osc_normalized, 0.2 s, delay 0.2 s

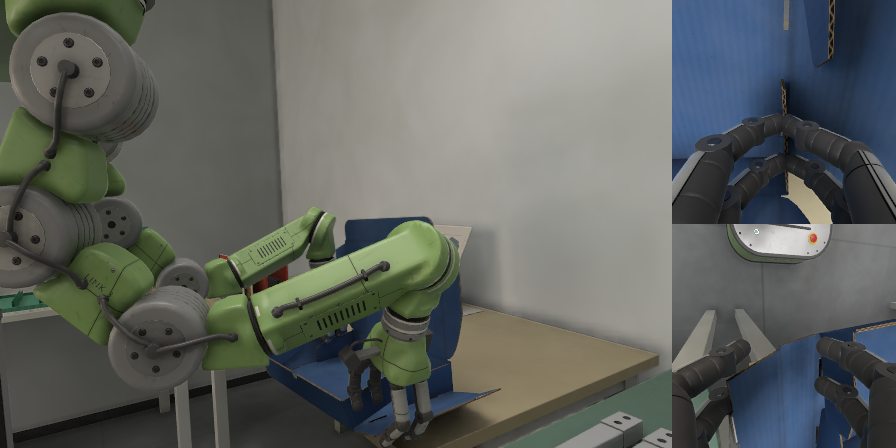R 407 -234 68, -1 35 -94, -3 94 35, 53, tips 18 -34 147, 18 34 147, -18 34 146, -18 -37 147. L 540 147 59, 11 1 -99, -5 100 0, 0, tips 18 3 146, 18 -6 147, -18 -2 146, -18 7 145. Base. Camera 58 -739 388, 49 87 -7, 87 -50 -4

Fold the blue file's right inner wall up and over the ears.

[0.127, 0.132, 0.077, -0.067, -0.003, -0.007, 0.15, 0.000, 0.000, 0.000, 0.000, 0.000, 0.000, 0.000, 0.000, 0.000, 0.000, 0.007, -0.002, 0.002, -0.003, -0.001, 0.000, 0.000, 0.000, 1.00, 0.000, 0.000, 0.000, 0.000, 0.000, 0.000, 0.000, 0.000, 0.000, 0.000, 0.000, 0.000, 0.000, 0.000, 0.000]
